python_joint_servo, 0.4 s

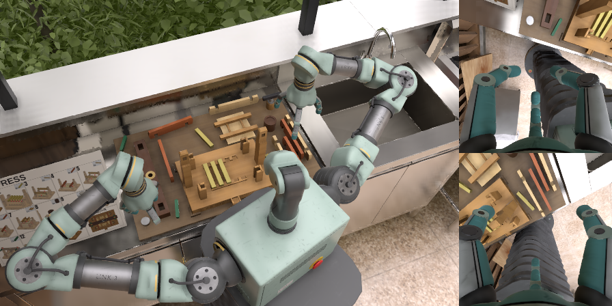R joints 125 72 -98 127 -112 130 -3, 328 -343 307, 0 0 -100, -97 -23 0, 141, tips 0 -78 146, 68 39 147, -68 39 147. L joints 114 57 -83 136 -100 113 -14, 323 214 304, 5 -10 -99, 50 -86 11, 56, tips 0 35 147, 31 -18 147, -31 -18 147. Torso joints 404. Base. Camera -245 350 1352, 46 -34 -82, -59 -81 0
right.servo_j([2.189, 1.255, -1.709, 2.223, -1.962, 2.269, -0.051])
right.gripper.move(0.141)
right.move_thumb(0.000, -0.078, 0.146)
right.move_index(0.068, 0.039, 0.147)
right.move_middle(-0.068, 0.039, 0.147)
left.servo_j([1.993, 0.988, -1.451, 2.376, -1.754, 1.970, -0.249])
left.gripper.move(0.056)
left.move_thumb(0.000, 0.035, 0.147)
left.move_index(0.031, -0.018, 0.147)
left.move_middle(-0.031, -0.018, 0.147)
torso.move(0.404)
base.move(0.000, 0.000, 0.000)

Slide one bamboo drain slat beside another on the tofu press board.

right.servo_j([2.187, 1.253, -1.710, 2.221, -1.963, 2.268, -0.051])
left.servo_j([2.124, 1.223, -1.619, 2.259, -1.935, 2.257, -0.602])
left.move_thumb(0.000, 0.036, 0.147)
